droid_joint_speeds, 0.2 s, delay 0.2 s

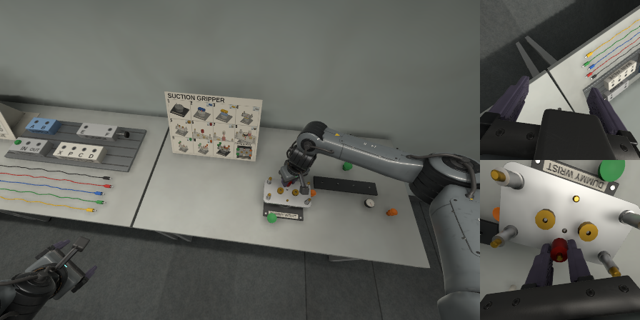R joints 68 45 -90 89 -74 -15 125, 482 -275 114, 0 0 -100, -13 99 0, 26. L joints 121 91 -139 139 -70 -41 -104, 348 423 243, 41 24 -88, 73 49 47, 94. Torso joints 534. Base. Camera 224 -15 849, 47 -11 -87, -22 -98 0

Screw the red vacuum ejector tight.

[-0.01, 0.01, 0.01, 0.01, 0.00, -0.02, 0.07, 1.00, 0.00, 0.00, 0.00, 0.00, 0.00, 0.00, 0.00, 0.00, 0.000, 0.000, 0.000, 0.00]
